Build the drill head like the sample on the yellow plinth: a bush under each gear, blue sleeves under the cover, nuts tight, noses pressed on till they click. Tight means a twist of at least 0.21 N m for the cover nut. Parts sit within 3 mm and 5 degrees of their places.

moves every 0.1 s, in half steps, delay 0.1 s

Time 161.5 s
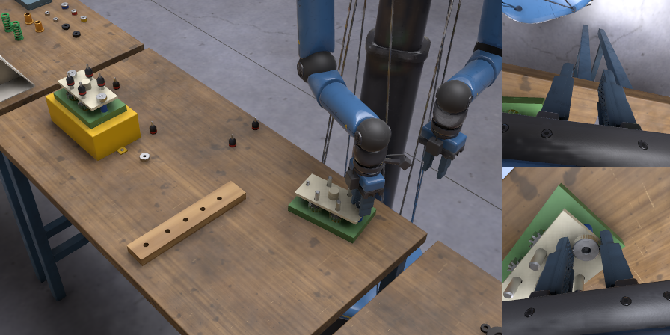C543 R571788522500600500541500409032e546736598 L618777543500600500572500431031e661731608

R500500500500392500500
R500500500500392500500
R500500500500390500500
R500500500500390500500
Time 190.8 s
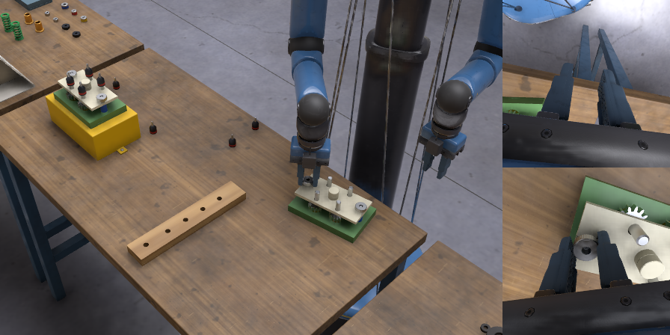C543 R540787544500600500597500477026e540737623 L618777543500600500572500431031e661731608

R498502498500610500500
R498502498500610500500
R498502498500610500500
R500502498500610500500
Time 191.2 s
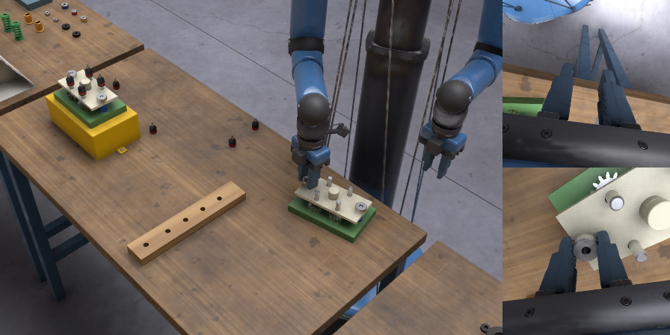C543 R540787544500600500549500413026e540737623 L618777543500600500572500431031e661731608

R498502498500608500500
R498502498500608500500
R498502498500610500500
R498502498500610500500
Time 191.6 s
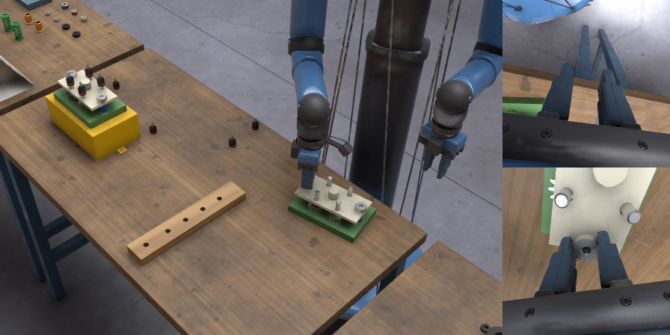C543 R540787544500600500470500405026e540737623 L618777543500600500572500431031e661731608

R498502498500608500500
R498502498500608500500
R498502498500604500510
R498502498500574500506
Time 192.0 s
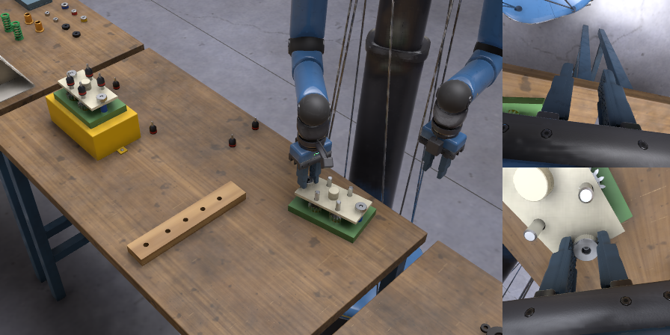C543 R540788544500600500410500456026e540737623 L618777543500600500572500431031e661731608

R498502498500540500500
R498502498500516500500
R500502500
R500500500500502500500
